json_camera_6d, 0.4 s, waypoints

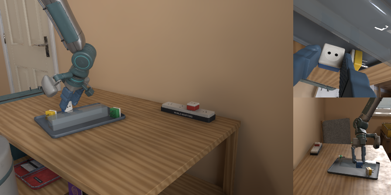R -330 31 1016, -46 70 55, -54 27 -80, 37. Base. Camera 1152, -2 -96 -28
{"arm": {"position": [-0.330, 0.031, 1.016], "rotation": [0.707, 0.662, -0.249, -0.537, 0.274, -0.798], "gripper": 0.037}, "base": [0.000, 0.000, 0.000]}

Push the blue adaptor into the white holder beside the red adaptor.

{"arm": {"position": [-0.238, -0.015, 1.017], "rotation": [0.876, 0.352, -0.331, -0.483, 0.628, -0.610], "gripper": 0.000}, "base": [0.000, 0.000, 0.000]}
